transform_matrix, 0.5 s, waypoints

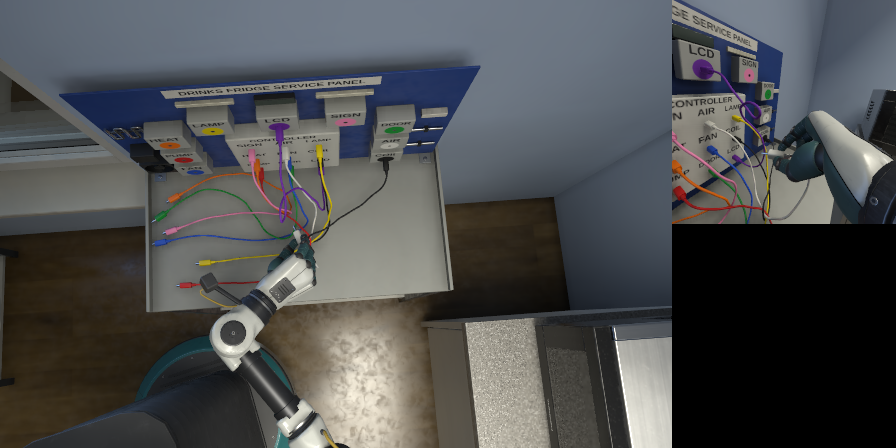R 351 -474 221, 62 -37 -69, 3 -87 49, 1, tips 15 35 124, 16 58 125, 6 45 63, -10 43 56, -22 42 51. Base. Camera 185 -498 1270, 17 -5 -98, -30 -95 0
matrix: 0.787 0.026 0.617 0.351 0.319 -0.872 -0.371 -0.474 0.528 0.489 -0.694 0.221; gripper: 0.001; thumb: 0.015 0.035 0.124; index: 0.016 0.058 0.125; middle: 0.006 0.045 0.063; ring: -0.010 0.043 0.056; little: -0.022 0.042 0.051
base: 0.000 0.000 0.000

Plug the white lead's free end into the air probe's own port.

matrix: 0.789 -0.277 0.549 0.396 0.031 -0.874 -0.485 -0.622 0.614 0.400 -0.681 0.203; gripper: 0.000; thumb: 0.017 0.050 0.119; index: 0.018 0.044 0.120; middle: 0.006 0.045 0.062
